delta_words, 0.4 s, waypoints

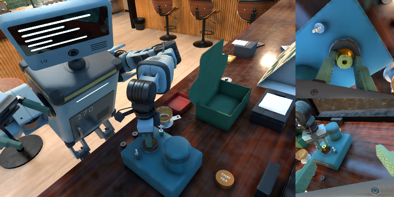R -347 328 365, 89 42 -15, -19 7 -98, 110. L -57 531 466, 0 100 0, 4 0 100, 33. Base. Camera 650, -7 60 80, 99 12 0

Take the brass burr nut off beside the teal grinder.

R right 0 tipaway 0 L up 1 cw 51 B500500500
